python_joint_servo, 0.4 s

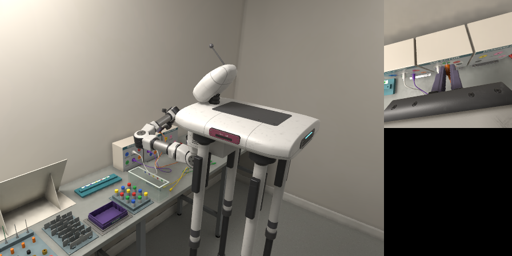R joints -13 89 78 100 129 97 101, 795 -302 240, 64 0 -77, -1 -100 -1, 12. Torso joints 673. Base. Camera -475 1049 966, 55 -76 -35, -80 -60 6
arm.servo_j([-0.228, 1.559, 1.364, 1.747, 2.251, 1.696, 1.754])
arm.gripper.move(0.012)
torso.move(0.673)
base.move(0.000, 0.000, 0.000)

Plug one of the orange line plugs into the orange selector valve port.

arm.servo_j([-0.223, 1.441, 1.447, 1.750, 2.299, 1.650, 1.717])
arm.gripper.move(0.000)
